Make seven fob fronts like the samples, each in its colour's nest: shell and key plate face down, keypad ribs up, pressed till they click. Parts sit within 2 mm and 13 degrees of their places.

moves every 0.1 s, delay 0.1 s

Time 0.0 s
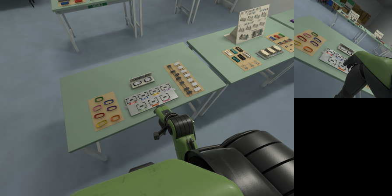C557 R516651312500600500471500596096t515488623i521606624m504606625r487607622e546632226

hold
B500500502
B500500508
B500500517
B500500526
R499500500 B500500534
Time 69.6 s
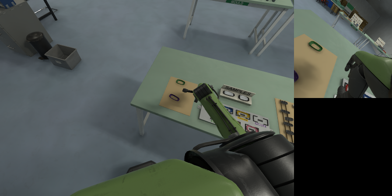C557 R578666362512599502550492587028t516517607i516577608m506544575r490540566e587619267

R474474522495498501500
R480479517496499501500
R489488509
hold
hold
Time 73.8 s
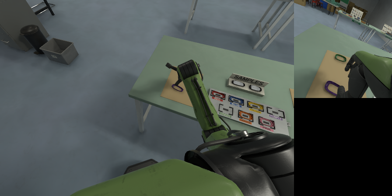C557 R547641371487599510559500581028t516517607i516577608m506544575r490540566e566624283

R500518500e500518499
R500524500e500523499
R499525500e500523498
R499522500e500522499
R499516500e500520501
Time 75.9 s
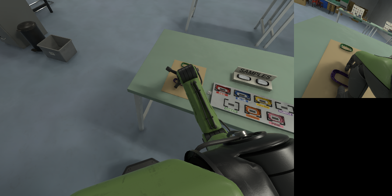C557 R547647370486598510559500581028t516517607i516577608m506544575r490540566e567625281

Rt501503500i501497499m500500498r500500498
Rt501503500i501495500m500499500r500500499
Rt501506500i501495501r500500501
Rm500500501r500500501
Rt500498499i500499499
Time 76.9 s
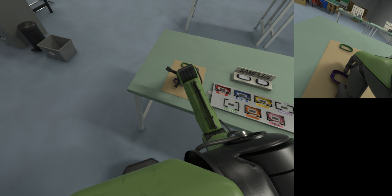C557 R547646370486598510559500581018t517523607i517569608m507544572r490540563e567625281

R502487500502500499500m500500497
R507488501506500499500m500500497r500500497
R512490501509499498500
R517489502512497497500i501495498m500500497r500501497
R520490502514496497500
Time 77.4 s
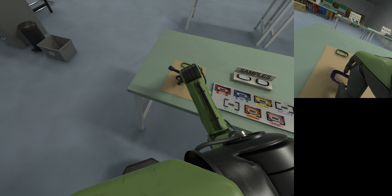C557 R552640372489597522557488581018t517524607i517569608m507544567r490540559e574623278

R522492502515495498500
R522494501514494498500m500501498r500501499
R521496501512493498500
R520497501510492498500
R520498502508492498500
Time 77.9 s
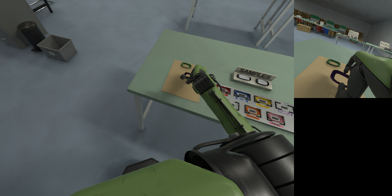C557 R562637373489590542548468582018t517524607i517569608m507545564r490542557e591615270

R520499502507491499500
R520499503505491499500
R520499503504490500500
R519500503503490500500
R518500503501490501500
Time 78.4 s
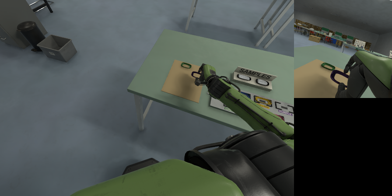C557 R573636374483586548533459585018t517524607i517569608m507545564r490542557e608597266

R517499503500490501500
R517499502499490501500
R518500502498491501500
R518501501498491502500
R518500500497491503500
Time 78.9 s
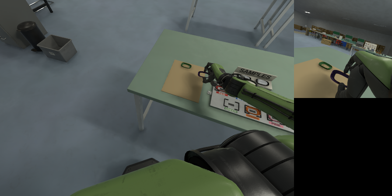C557 R582636375472586543518461590018t517524607i517569608m507545564r490542557e617579269

R519499499496491503500
R519499498496492503500
R520500496495492503500
R521500494495493503500
R522500492495493504500
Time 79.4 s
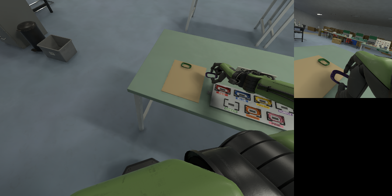C557 R592636374461587531505468595018t517524607i517569608m507545564r490542557e619567273

R522499490494493504500
R524499488493494504500
R528500486493495503500
R533500483493497503500
R537500481493498503500
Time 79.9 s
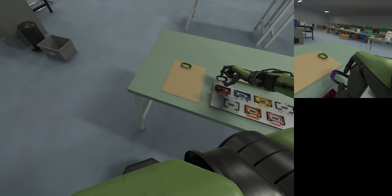C557 R605636367452586517497479598018t517524607i517569608m507545564r490542557e619561276

R541500479493500501500
R545500478493502499500
R547500478493504498500
R547500477494506497500
R546501477495507496500
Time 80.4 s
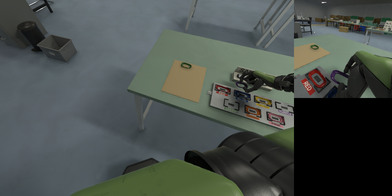C557 R629636355452588508501491600018t517524607i517569608m507545564r490542557e619560276

R546501477495508495500
R546501476495510494500
R546502476496511493500
R545503474496512493500
R544504473496513493500
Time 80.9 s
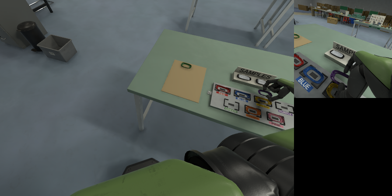C557 R654637342463592508518499598018t517524607i517569608m507545564r490542557e620562274

R540505473496512493500
R533506475497511493500
R525507479498509495500
R518506483499507496500
R511504489499504498500
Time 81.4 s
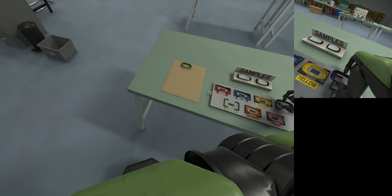C557 R672640329474596509537501593018t517524607i517569608m507545564r490542557e620564269

hold
hold
hold
R500501500
R499503500500501500500
R499505500500501499500
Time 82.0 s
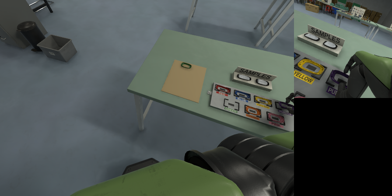C557 R674641327476597509539501592018t517524607i517569608m507545564r490542557e621565268

R499505500
R500504500
R500502500499500499500
hold
hold
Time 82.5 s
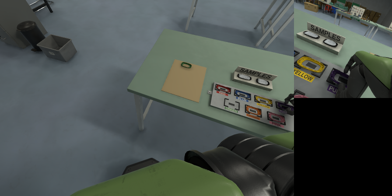C557 R674643326477597509540501592018t517524607i517569608m507545564r490542557e621565268

R499500500
hold
Rt500502499i500497499
Rt500501500i500499500
Rt500499500i500501500
Rt500497500i500502500
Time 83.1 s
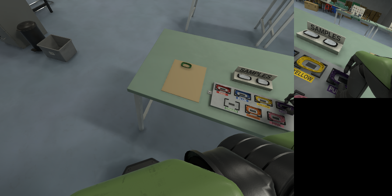C557 R674643327477597508540501592018t517524607i517569608m507545564r490542557e621565268

Rt500496501i500504500
Rt499494500i499507500m500499504r500499503
Rm500500506r500499505
Rt499498499m500500506r500499506
R500498500m500500506r500499505
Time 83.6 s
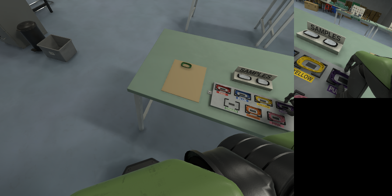C557 R674643327477597508540501592027t516518607i516575608m507544567r490541560e621565268

R500493500500500501500r500499504
R500488500499499502500m500499503
R499491500
Rm500500501
hold
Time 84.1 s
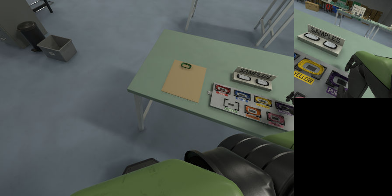C557 R674640327475597507539503592027t516518607i516576608m507543574r490540566e621564269

hold
R500497500
R500492500e500493500
R500485500e500485499
R499478500e500480500
R499473499e500477501
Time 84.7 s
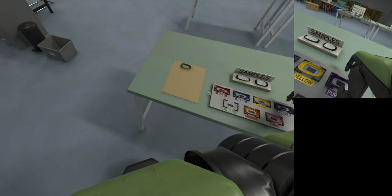C557 R674640327475597507539503592028t516518607i516576608m507544574r490540566e620564269

R499472499e500477501
R499474500e500477501
R498477500e500478500
R498478499e500478500
R499477499e500478500
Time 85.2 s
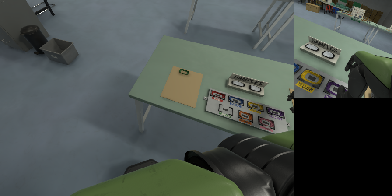C557 R674639327475596507539503592028t516518607i516576608m507544574r490540566e620564270

R499476499e500478500
R499479500e500478499
R499486500e500482498
R499494500e500492499
Re500499499
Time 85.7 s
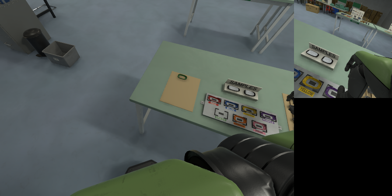C557 R674640327475597507539503592028t516518607i516576608m507544574r490540566e621564269

hold
R500499500
hold
R499499501t500498501i500502500
R495504508502499499500
R489510516504499498500
